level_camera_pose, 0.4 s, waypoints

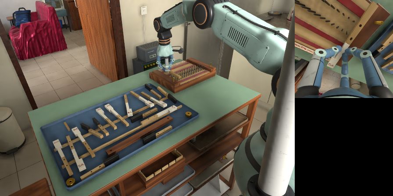R 80 510 1068, 7 100 3, -82 7 -56, 7, tips 0 -15 147, 6 8 143, -7 8 144. Base. Camera 1415, -3 55 84, 100 5 0
R520627517507600503418507444007t500500500i500500500m500500500 B500500500

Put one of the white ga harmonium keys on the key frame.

R520631517510599498418507443000t500517491i493487493m507488493
